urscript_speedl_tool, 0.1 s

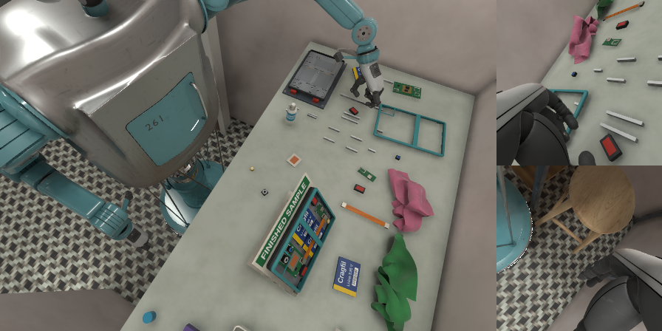R -417 831 147, -60 78 17, 65 61 -45, 96, tips 15 -12 123, 21 106 124, 4 106 125. L 385 656 568, 2 100 -2, -55 3 84, 20, tips 17 -22 106, 17 -71 108, 6 -44 74. Base. Camera 1544, -2 90 44, 100 2 0

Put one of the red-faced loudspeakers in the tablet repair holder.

speedl(in_tool([0.000, 0.000, 0.000, 0.00, 0.00, 0.00]), a=5) # right
rq_move(0) # right
set_thumb([0.000, 0.000, 0.000]) # right
set_index([0.000, 0.000, 0.000]) # right
set_middle([0.000, 0.000, 0.000]) # right
speedl(in_tool([0.030, 0.000, 0.084, 0.01, 0.00, 0.09]), a=5) # left
rq_move(201) # left
set_thumb([0.000, 0.000, 0.000]) # left
set_index([0.000, 0.000, 0.000]) # left
set_middle([0.000, 0.000, 0.000]) # left
set_base([0.000, 0.000, 0.00])
